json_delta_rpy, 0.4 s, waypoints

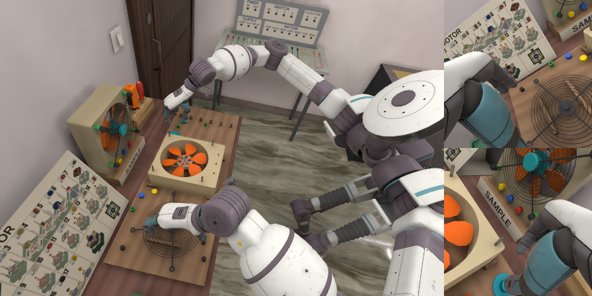R 845 -361 966, 1 -2 -100, 98 17 1, 24, tips 21 27 153, 22 88 155, 9 54 93. L 863 164 1018, 1 0 -100, -94 34 0, 119, tips 22 14 152, 30 -130 154, 6 -130 154. Base. Camera 860 443 1697, -20 -64 -74, -98 17 11

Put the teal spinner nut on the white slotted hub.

{"right": {"position": {"x": 9.3, "y": -33.4, "z": -73.2}, "rotation": {"roll": 0.9, "pitch": 0.6, "yaw": 18.0}, "thumb": {"thumb_x": 0.3, "thumb_y": 0.7, "thumb_z": 0.0}, "index": {"index_x": -0.1, "index_y": -0.2, "index_z": 0.0}, "middle": {"middle_x": -0.8, "middle_y": 0.2, "middle_z": -0.6}}, "left": {"position": {"x": 0.4, "y": 0.0, "z": -0.6}, "rotation": {"roll": 0.0, "pitch": 0.1, "yaw": 0.0}}}
